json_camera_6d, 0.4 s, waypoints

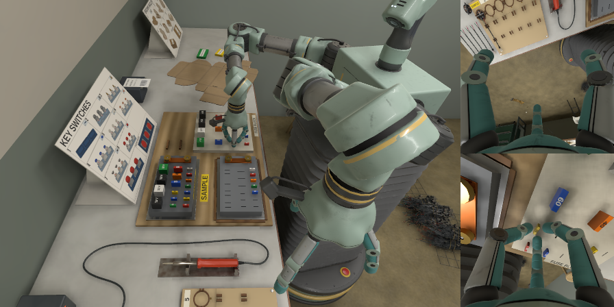R 15 -49 1064, -4 72 70, 7 -69 72, 19, tips 0 -17 147, 16 10 147, -15 9 147. L 133 149 428, -3 72 70, -21 -69 70, 142, tips 0 82 147, 71 -41 147, -71 -41 147. Base. Camera 754, 4 -72 -70
{"right": {"position": [0.015, -0.049, 1.064], "rotation": [-0.997, -0.071, 0.022, 0.065, -0.693, 0.718], "gripper": 0.019, "thumb": [0.000, -0.017, 0.147], "index": [0.016, 0.010, 0.147], "middle": [-0.015, 0.009, 0.147]}, "left": {"position": [0.133, 0.149, 0.428], "rotation": [-0.978, 0.121, -0.172, -0.208, -0.688, 0.695], "gripper": 0.142, "thumb": [0.000, 0.082, 0.147], "index": [0.071, -0.041, 0.147], "middle": [-0.071, -0.041, 0.147]}, "base": [0.000, 0.000, 0.000]}

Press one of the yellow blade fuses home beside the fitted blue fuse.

{"right": {"position": [0.015, -0.045, 1.068], "rotation": [-0.997, -0.071, 0.020, 0.064, -0.693, 0.718], "gripper": 0.000, "thumb": [0.000, -0.009, 0.147], "index": [0.008, 0.005, 0.147], "middle": [-0.006, 0.003, 0.147]}, "left": {"position": [0.133, 0.149, 0.428], "rotation": [-0.978, 0.121, -0.172, -0.208, -0.688, 0.695], "gripper": 0.142, "thumb": [0.000, 0.082, 0.147], "index": [0.071, -0.041, 0.147], "middle": [-0.071, -0.041, 0.147]}, "base": [0.000, 0.000, 0.000]}
